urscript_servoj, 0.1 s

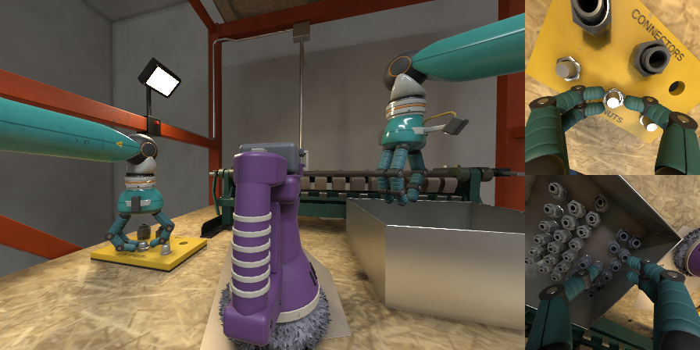R joints 96 62 -69 77 98 -98 -78, 545 -268 1062, 0 0 -100, -43 90 0, 38, tips 0 -28 146, 12 27 147, -12 27 147. L joints 87 50 -73 56 -91 83 -46, 618 293 923, 6 2 -100, 33 -94 0, 24, tips 0 23 129, 12 -18 131, -12 -18 130. Torso joints 479. Base. Camera 198 1 1105, 100 1 -1, 1 -100 0
servoj([1.6835, 1.0757, -1.2112, 1.3397, 1.7096, -1.7124, -1.3676]) # right
rq_move(178) # right
set_thumb([0.000, -0.028, 0.146]) # right
set_index([0.012, 0.027, 0.147]) # right
set_middle([-0.012, 0.027, 0.147]) # right
servoj([1.5114, 0.8667, -1.2774, 0.9754, -1.5886, 1.4467, -0.8100]) # left
rq_move(207) # left
set_thumb([0.000, 0.023, 0.129]) # left
set_index([0.012, -0.018, 0.131]) # left
set_middle([-0.012, -0.018, 0.130]) # left
set_torso([0.479])
set_base([0.000, 0.000, 0.0000])

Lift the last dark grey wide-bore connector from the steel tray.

servoj([1.7013, 1.0812, -1.2558, 1.3424, 1.7304, -1.6859, -0.8814]) # right
rq_move(177) # right
set_thumb([0.000, -0.029, 0.146]) # right
servoj([1.5116, 0.8663, -1.2773, 0.9744, -1.5881, 1.4477, -0.8107]) # left
rq_move(184) # left
set_thumb([0.000, 0.028, 0.129]) # left
set_index([0.012, -0.026, 0.131]) # left
set_middle([-0.012, -0.026, 0.130]) # left
set_base([0.000, 0.000, 0.0001])
